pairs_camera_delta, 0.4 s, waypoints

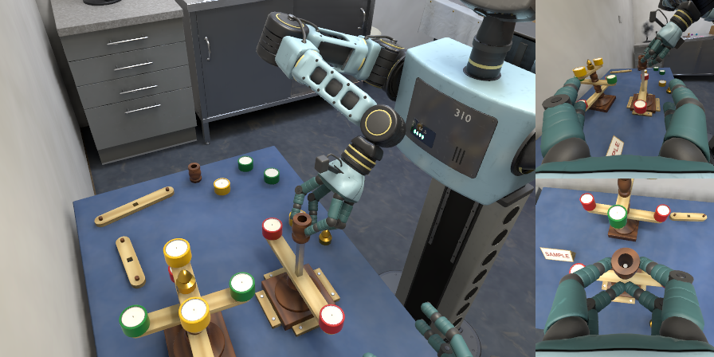R 78 84 796, -57 79 23, -52 -56 65, 28, tips 18 -21 131, 19 23 131, -19 6 126, -19 -6 126. L 180 225 581, -64 -44 63, 76 -31 57, 112, tips 19 66 131, 19 -66 131, -19 -66 131, -19 66 131. Base. Camera 808, -1 -76 -65

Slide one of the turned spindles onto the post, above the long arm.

R: position x=+0 y=+51 z=+45 rotation rx=+0.0 ry=+0.0 rz=-0.1 grip=-16 thumb thumb_x=+0 thumb_y=+15 thumb_z=-5 index index_x=-2 index_y=-26 index_z=-11 middle middle_x=+0 middle_y=-6 middle_z=-3 ring ring_x=+0 ring_y=+5 ring_z=-3 | L: position x=+0 y=+0 z=+0 rotation rx=-0.1 ry=+0.0 rz=+0.0 | base forward=+0 left=+0 turn_left=+0.0
